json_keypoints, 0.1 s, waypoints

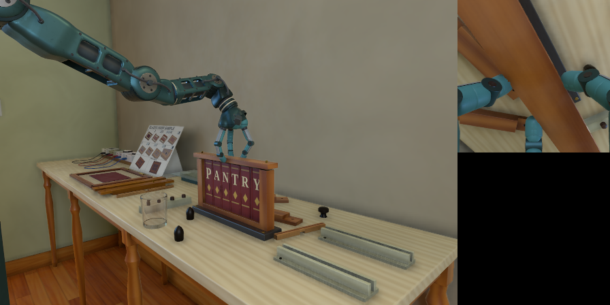R 503 425 219, -1 -2 -100, -97 25 0, 52, tips 0 -32 152, 34 19 152, -28 16 151. Base. Camera 600 -591 364, -11 99 -13, 99 11 -2
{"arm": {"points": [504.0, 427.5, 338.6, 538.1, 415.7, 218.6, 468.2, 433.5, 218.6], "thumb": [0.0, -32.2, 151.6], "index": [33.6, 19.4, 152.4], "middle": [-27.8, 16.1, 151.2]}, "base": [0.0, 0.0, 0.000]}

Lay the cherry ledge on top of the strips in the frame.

{"arm": {"points": [503.1, 428.7, 333.4, 530.5, 418.8, 213.4, 474.3, 433.1, 213.5], "thumb": [0.0, -26.2, 149.9], "index": [20.0, 11.1, 148.4], "middle": [-19.1, 14.7, 148.7]}, "base": [-0.6, 0.0, 0.000]}
